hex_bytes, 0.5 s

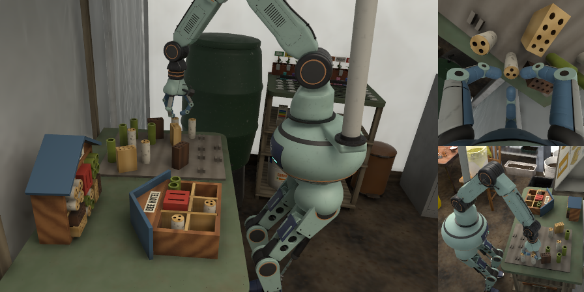R -141 480 1284, -1 100 0, -96 -1 -27, 36, tips 0 -26 133, 23 13 133, -22 13 133. Base. Camera 581, 3 43 90, 100 -7 0

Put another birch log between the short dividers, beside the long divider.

7FD7FB8D28137EC838D8D80085E8017AD7D78028657C4802800800800
